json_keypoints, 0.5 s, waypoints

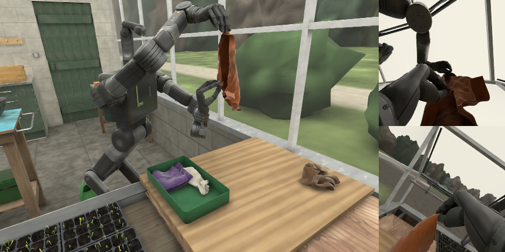R 536 -84 1410, 62 -25 -75, 65 -37 66, 0, tips 15 39 125, 22 51 126, 4 47 126, -12 47 122, -28 49 109. L 509 -100 1205, 69 33 64, 58 28 -77, 0, tips 14 -36 125, 22 -50 125, 4 -49 125, -13 -47 121, -28 -49 110. Base. Camera 752 -989 1379, -37 86 -36, 93 38 -4
{"right": {"points": [461.9, -54.6, 1499.3, 529.6, -80.7, 1403.2, 542.6, -88.0, 1416.5], "thumb": [15.3, 39.1, 125.2], "index": [22.0, 51.0, 125.9], "middle": [4.1, 46.9, 125.9], "ring": [-12.3, 46.9, 121.9], "little": [-28.0, 48.7, 109.2]}, "left": {"points": [426.2, -139.8, 1127.8, 514.9, -96.9, 1196.9, 503.4, -102.5, 1212.3], "thumb": [14.4, -35.8, 124.9], "index": [21.5, -49.5, 125.4], "middle": [4.3, -49.2, 125.0], "ring": [-12.9, -47.4, 121.3], "little": [-27.9, -48.8, 109.6]}, "base": [0.0, 0.0, 0.000]}

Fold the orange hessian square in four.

{"right": {"points": [461.9, -56.8, 1498.2, 530.0, -82.2, 1402.2, 543.1, -89.4, 1415.4], "thumb": [16.5, 53.0, 120.8], "index": [20.8, 42.5, 123.0], "middle": [4.5, 43.1, 124.0], "ring": [-12.3, 46.8, 121.9], "little": [-27.9, 48.7, 109.2]}, "left": {"points": [426.1, -138.4, 1128.0, 514.8, -95.5, 1197.1, 503.3, -101.1, 1212.5], "thumb": [15.6, -49.6, 120.3], "index": [20.3, -41.0, 121.9], "middle": [4.5, -47.1, 123.8], "ring": [-12.9, -47.2, 121.1], "little": [-27.8, -49.7, 109.6]}, "base": [-0.3, -0.2, 0.000]}
